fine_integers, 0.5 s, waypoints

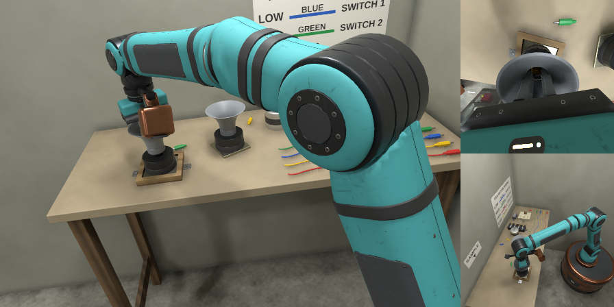R 780 359 101, 0 0 -100, 29 -96 0, 17. Camera 9 295 514, 83 -14 -55, -24 -96 -11
77994,35882,10087,31058,4530,22,1675

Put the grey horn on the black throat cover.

78000,35835,9470,31061,4530,27,2118
